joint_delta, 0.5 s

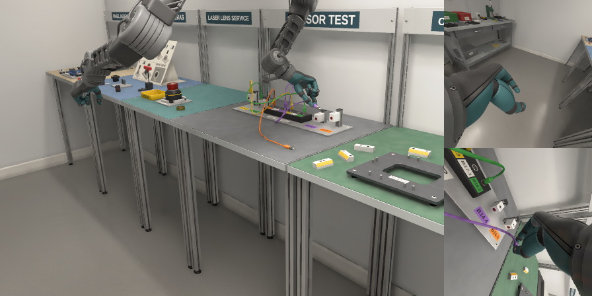R joints 35 49 -115 114 -122 90 -4, 9 -269 124, -58 13 -80, -22 -98 0, 0, tips 13 37 124, 17 57 127, 7 45 63, -11 44 55. L joints -4 45 -18 95 29 -29 70, 533 336 207, 29 -53 -79, -85 -52 4, 15, tips 15 -26 124, 15 -68 125, 7 -44 75, -10 -40 66. Torso joints 674. Base. Camera -776 1165 539, 62 -71 -34, -76 -64 -6

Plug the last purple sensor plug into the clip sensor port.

R468611500595325456768500t505512497i501486495m500500500r500499500 L500500500500499499500501t500500500i500500500m500500500r500500500 B500500500
